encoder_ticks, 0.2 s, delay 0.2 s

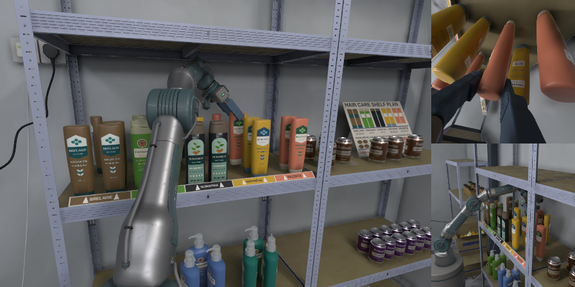R joints 21 34 43 -37 81 59, 632 -391 1224, 9 -68 -73, 99 15 -1, 39. Torso joints 43. Base. Camera -298 -29 1333, 93 -28 -22, -29 -96 1
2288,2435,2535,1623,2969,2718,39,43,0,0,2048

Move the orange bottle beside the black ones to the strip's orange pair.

2351,2453,2502,1676,2906,2600,0,44,0,0,2048
